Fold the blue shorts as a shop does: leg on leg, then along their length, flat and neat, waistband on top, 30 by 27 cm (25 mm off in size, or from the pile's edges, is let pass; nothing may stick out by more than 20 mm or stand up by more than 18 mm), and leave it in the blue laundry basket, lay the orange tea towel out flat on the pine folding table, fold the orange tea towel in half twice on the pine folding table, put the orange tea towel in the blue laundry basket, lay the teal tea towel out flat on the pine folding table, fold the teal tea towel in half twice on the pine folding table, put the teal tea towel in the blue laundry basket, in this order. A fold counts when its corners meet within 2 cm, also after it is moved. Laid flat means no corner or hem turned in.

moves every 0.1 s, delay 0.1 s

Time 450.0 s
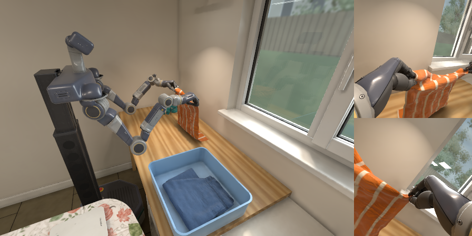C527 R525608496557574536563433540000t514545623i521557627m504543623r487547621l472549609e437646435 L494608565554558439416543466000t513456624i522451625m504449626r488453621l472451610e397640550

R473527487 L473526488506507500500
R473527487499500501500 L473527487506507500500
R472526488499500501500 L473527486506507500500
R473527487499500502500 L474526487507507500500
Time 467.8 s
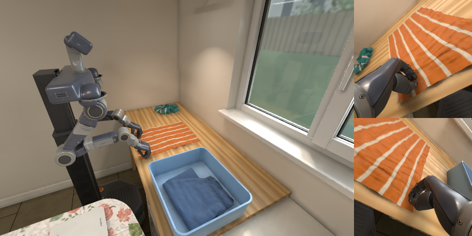C527 R444682460495600502591504542000t515542623i521554624m504553624r487551622l472553609e355640414 L421682514499600495409497459005t515463623i520443624m504443624r487446622l472444609e325651527

R498495498t500493502i500506502m500507502r500505500l500505500 L497494499t500505501i501494501m500495502r500496500l500496500
R499483498t500486502i500512502m500513502r500510500l499511501 L497483500t500510501i501490501m500490502r500489500l500490501
R501472500500499499500t500483501i500515501m500511500r500521501l500517500 L499473501500501500500t500513501i500488501m500488501r500485500l501488500
R502468501500498499500i500512500m500512500r500516500l500512500 L499469504500503500500t500510500i500491500r500490499l500491500
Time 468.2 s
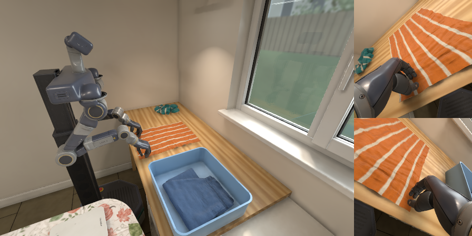C527 R443677460494600501591505542015t515533625i521562626m504562626r487558622l471561610e355641414 L420677514497600495409495459019t515469625i521436625m504436626r487439622l472437610e326652527

R505468501500496499500l501507499 L501468510501505500500r500492500l501492499
R510468502500494498500l501505499 L503469516502506499500l500494500
R516470503500494498500 L505470523502507499500t500501500
R520472504500494498500l500503500 L506472529502507499500l500498500
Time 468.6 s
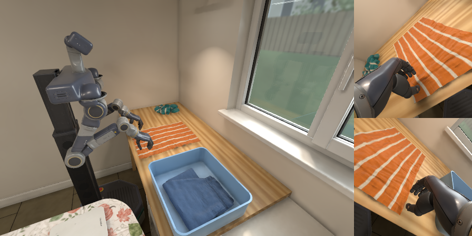C527 R448661461497600501587502549034t515523625i521571626m504571625r487571622l473573609e368650420 L421661521498600497405498467033t515477624i521429625m504429626r487429622l472427609e335655527

R523475505499495499500 L507475534501506499500
R524479505499495499500 L507479537501506499500
R523484504500496498500 L507484535502505499500
R519488503500497499500 L506488529502504499500
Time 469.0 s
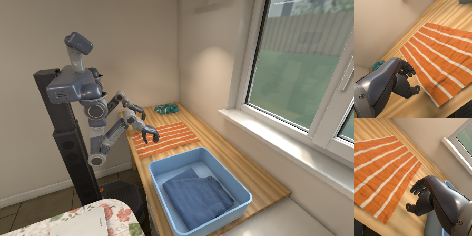C527 R458652463499600500584501555034t515523625i521571626m504571625r487571622l472574609e386656428 L425653534500600499403499475034t515478625i521429625m504429626r487429622l473426609e345657527

R511493502500498499500 L503493517
L500498505500501500500
hold
hold
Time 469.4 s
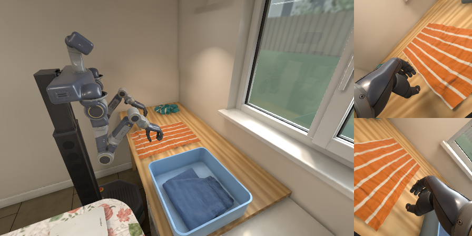C527 R462650463500600500582500557034t515523625i521571626m504571625r487571622l472574609e395657432 L426650541500600500402500478034t515478625i521429625m504429626r487429622l473426609e351657528

hold
hold
R510501506500501500500 L511500505500499500500
R522501512 L522500511501498499500
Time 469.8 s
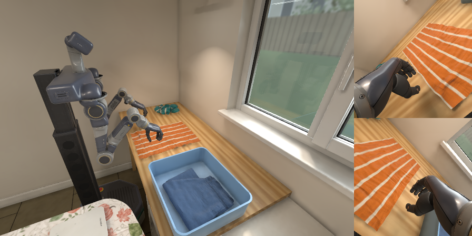C527 R463650464500600500583500556034t515523625i521571626m504571625r487571622l472574609e396657433 L428650541500600500402500478034t515478625i521429625m504429626r487429622l473426609e353657529

R530501516500502499500 L530501515501497499500
R533501518 L533502517
R536502520500502499500 L536502518500497499500
R538503521501503499500 L539503519501496499500
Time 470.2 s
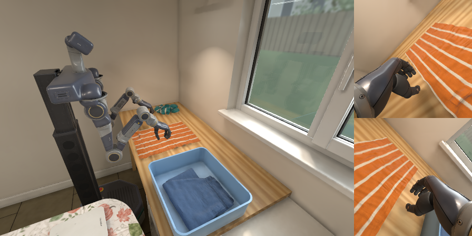C527 R479651472501600500584500554034t515523625i521571626m504571625r487571622l472574609e409656439 L443651548501600501403501474034t515478625i521429625m504429626r487429622l473426609e366656534

R540504523501503498500 L541504520501496499500
R542506523500503498500 L543505520501496498500
R543507524500503498500 L545507520501496498500
R543507525500503498500 L546508520501497499500
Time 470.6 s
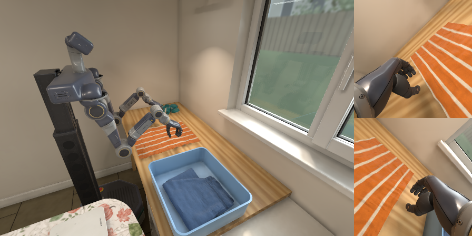C527 R498654482502600500586498550034t515523625i521571626m504571625r487571622l472574609e421653445 L463654557501600502405502468034t515478625i521429625m504429626r487428622l473426609e378653540

R542509525501503498500 L546509520501497499500
R542510524501503498500 L545510520501496498500
R541513523500503499500 L543512520501496499500
R539515523499503499500 L542515519501497500500
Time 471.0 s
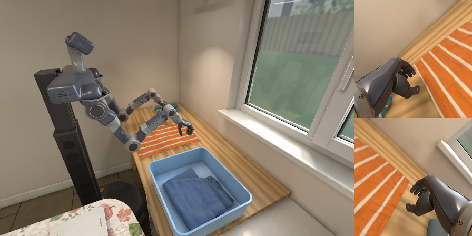C527 R517659493503600499588498547034t515523625i521571626m504571625r487571622l472574609e432646451 L483659566501600503407502463034t515478625i521429625m504429626r487428622l473426609e391646544

R536518522 L540518517501498500500
R534520520500502499500 L537520515501498499500
R530520518500503499500 L534520514501498499500
R527519517 L531520512501498500500
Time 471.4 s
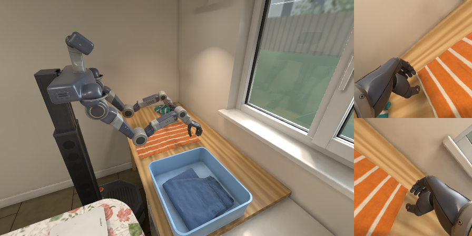C527 R533668502503600498590499543034t515523625i521571626m504571625r487571622l472574609e442639456 L501667573500600503408502460034t515478625i521429625m504429626r487428622l473426609e402637547

R523518514500502499500 L526518510501498500500
R518515511 L521515508
R510509506 L511508504500499499500
L502502501
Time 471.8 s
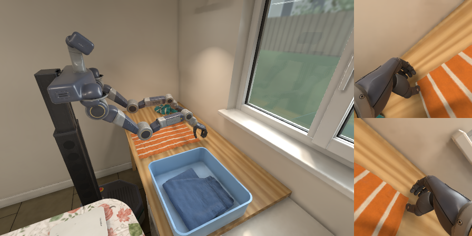C527 R541674506503600498591499542034t515523625i521571626m504571625r487571622l472574609e447633459 L510674577499600504409501459034t515478625i521429625m504429626r487428622l473426609e409630548

R498499499
hold
hold
hold
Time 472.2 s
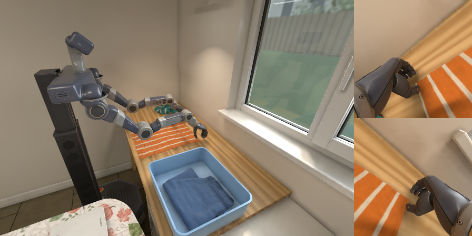C527 R541674507503600498591498542034t515523625i521571626m504571625r487571622l472574609e447632459 L510674577500600504409502458034t515478625i521429625m504429626r487428622l473426609e409630548

R499504500 L498504500
R498509500 L497509500
R498511500 L496511500
R498511500 L496510500
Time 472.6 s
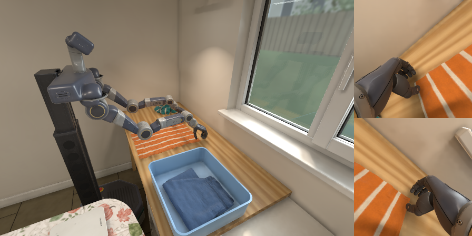C527 R541678507503600498591498542034t515523625i521571626m504571625r487571622l472574609e447633459 L510677577500600504409502458034t515478625i521429625m504429626r487428622l473426609e409630548

R498510500 L496510500
R498509500 L497509499
R498505500 L497506499
hold
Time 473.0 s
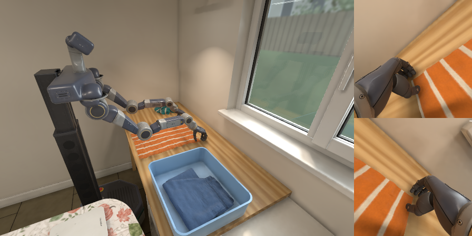C527 R541681507503600498591498542034t515522625i521571626m504571625r487571622l472574609e447633459 L509681577500600504409502458034t515477625i521429625m504429626r487428622l473426609e408632548

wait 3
R499501499 L499501500t500501500
Rt501499500
Rt501499499 L499502500
R499502500
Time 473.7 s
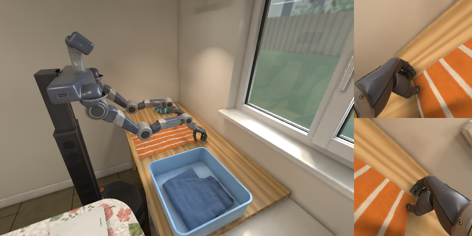C527 R541681507503600498591498542034t515523625i521571626m504571625r487571622l472574609e447633459 L509681577500600504409502458034t515477624i521429625m504429626r487428622l473426609e408631548

hold
L499503500
hold
R499502500 L498503499t501500500
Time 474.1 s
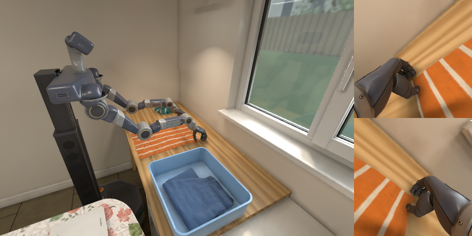C527 R541682507503600498591498542035t515522624i521571626m504571625r487571622l472574609e447633459 L509681577500600504409502458034t515478624i521429625m504429626r487428622l473426609e408631548

Rt501499501
hold
R499502499
Rt502500501
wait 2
Rt501504500i500494500m500495500r500495500l500496500 Lt501497500i500503500m500505499r500505500l500504500
R497503499t500506500r500494500l500495500 L497503499t501496500i500504500m500506499r500506500l500505500
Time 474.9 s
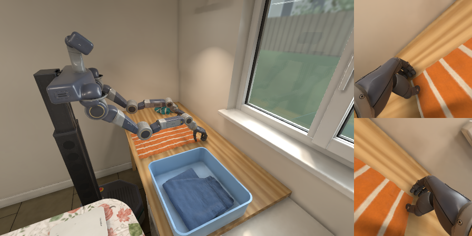C527 R541681507503600498591498542034t515522625i521570626m504571626r487571622l472573609e447633459 L509681577500600504409502458033t515478624i521429625m504430626r487429622l472427609e408631548

R496502498i500494500m500494500r500494500l500495500 L496503499i500504500m500505500r500506500l500505500
R496502498t500506500i500493500m500494500r500494500l500495500 L496503499t500496500i500504500m500504500r500506500l500505500
R496502498t500506500i500494500m500494500r500494500l500495500 L496503498t500497500i500504500m500504500r500506500l500505500
R496502498t500506500i500493500m500494500r500494500l500495500 L496503498t500497500i500504500m500505500r500506500l500505500
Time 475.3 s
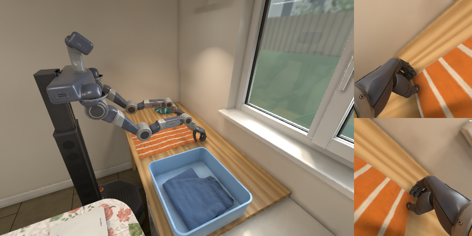C527 R540681506503600498591498542021t515527625i521563626m504564626r487563622l472567609e446634459 L508681576500600504409502458024t515474624i521434625m504436625r487436622l472433609e407632548

R496502498t500506500i500493500m500494500r500494500l500495500 L496503498t500497500i500504500m500505500r500506500l500505500
R496503498t500506500i500493500m500494500r500494500l500495500 L495503499t501497500i500504500m500505500r500506500l500505500
R496503498t500507499i500493499m500494499r500494500l501495500 L495504499t501497501i500504500m500505500r500506500l500505500
R496503498t500507500i500492499m500494500r500494500l501495500 L495504498t500498501i500505500m500505500r500506499l500505500
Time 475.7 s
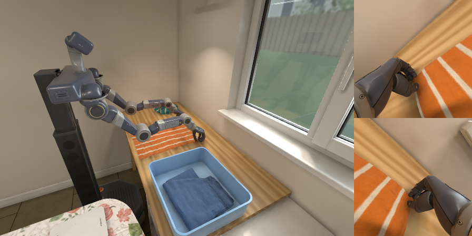C527 R538681506504600498591498542006t515534625i521555626m504555625r487555622l472560609e445635458 L507682576501600504409502458013t515468624i521439625m504442625r487445622l472440609e406634547

R496503498t500507499i500493498m500495500r500494500l500495500 L495504498t500497501i500505500m500505500r500506499l500505500
R496503498t501506499i500494498m500495500r500494499l500495500 L495504498t500497500i500505500m500505500r500506500l500506500
R496503498t501508500m500494500l500495500 Lt500496500i500505500m500506500l500506500
R497503498t502509498m500498499l500493500 L496504499t500495500i500505500m500506499l501506500
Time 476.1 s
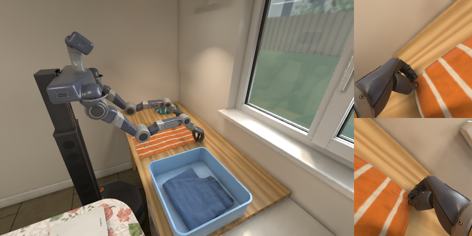C527 R537681506504600498591497542000t514538625i521551626m503551627r487548621l472554609e444636458 L506681575501600504409502458004t515465624i521445626m504447626r487452622l472447609e404635547

R498504498t503520492i499489496m501494496 Li500505500m500507499
Rt505531485i498483493m501491494 L497505499t500493500i500506499
Rt505529485i497483492m501491495 Lt500496499i500502499m500502499
Lt501483495i499508497m500505497
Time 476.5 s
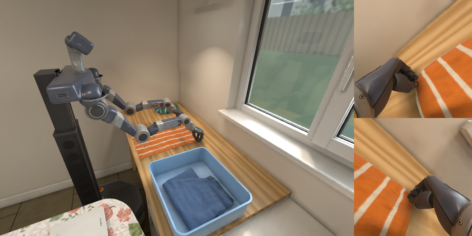C527 R537682505504600498591498542000t513546623i521549625m503549625r487547621l472549609e443637458 L505681575501600504409503458001t515465626i522448626m504450627r487453622l473451609e404635547

Rt506525487i498483492 Lt502472488i498515494m501509495
Ri497485493 Lt504465484i498519492m501512494
hold
hold
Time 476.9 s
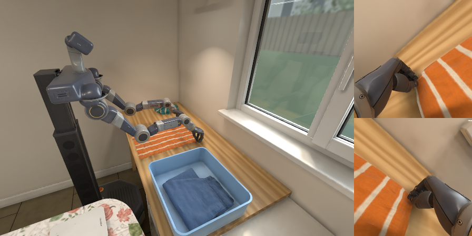C527 R537682505504600498591497542000t512548622i521548625m503549625r487547621l472548609e443637458 L505681575501600504409503458000t515461625i520449626m502451626r487453622l473451609e404635547

Lm503509495
Li499518492m503510495
hold
hold
L498507499
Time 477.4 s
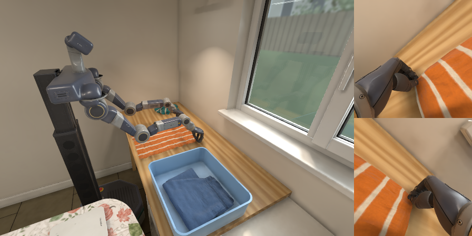C527 R537682505504600498591497542000t512548622i521548625m503549625r487547621l472548609e443637458 L505681575501600504409502458000t517460625i523448626m503453625r487453622l473451609e404635547

hold
hold
R499500499 L497504499
R499497499 L497502499
R499495499 L497499499
